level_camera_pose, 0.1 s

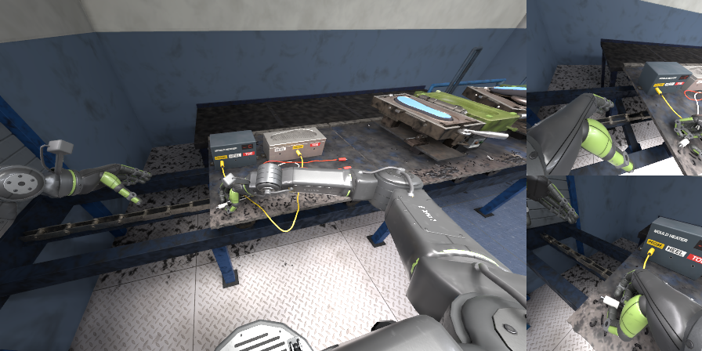R -131 470 373, -42 88 -23, -51 -1 86, 11, tips 17 28 106, 18 65 108, 6 43 74, -10 40 64, -22 39 59. L -355 371 364, 66 74 13, 29 -9 -95, 96, tips 15 12 123, 21 -106 124, 4 -106 125, -13 -107 122, -28 -104 102. Base. Camera 473, 0 66 75, 100 0 0
R467618343458588477449499586011t500500500i500500500m500500500r500500500l500500500 L411593341566574513529491405096t500500500i500500500m500500500r500500500l500500500 B500500500

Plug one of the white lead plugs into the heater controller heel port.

R467620343458587476450499586011r500500502
